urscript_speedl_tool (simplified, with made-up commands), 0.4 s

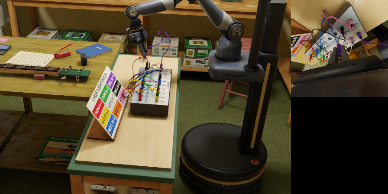R 13 798 1872, 31 91 -26, 54 5 84, 13. Base. Camera 998, 1 49 87, 100 -2 0

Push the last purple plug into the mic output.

speedl(in_tool([0.026, -0.033, 0.104, -0.01, -0.58, 0.15]), a=5)
rq_move(255)
set_base([0.000, 0.000, 0.000])
